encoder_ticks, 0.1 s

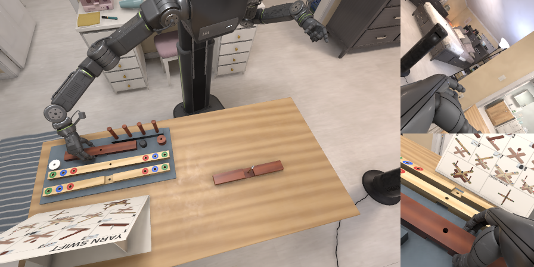R joints -21 64 31 45 106 -61 -46, 307 -708 25, 8 27 -96, 96 -28 0, 36, tips 13 15 105, 20 63 105, 6 63 105, -8 34 55, -18 33 50. L joints -37 20 55 139 91 -44 63, 351 365 269, 67 -75 3, -74 -65 19, 61, tips 13 11 103, 13 -89 104, 5 -37 62, -8 -34 56, -18 -33 50. Torso joints 739. Base. Camera 798 -442 767, -43 23 -88, 45 89 1
1814,2782,2397,2560,3252,1352,1526,36,13,15,105,20,63,105,6,63,105,-8,34,55,-18,33,50,1629,2270,2675,3633,3082,1546,2768,61,13,11,103,13,-89,104,5,-37,62,-8,-34,56,-18,-33,50,739,0,0,2048

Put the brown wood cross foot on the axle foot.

1904,2796,2355,2464,3277,1282,1492,20,15,44,96,19,51,102,5,49,100,-8,34,52,-17,32,48,1629,2271,2675,3633,3082,1546,2769,60,13,10,103,13,-89,104,5,-37,62,-8,-34,55,-18,-32,50,739,0,0,2048
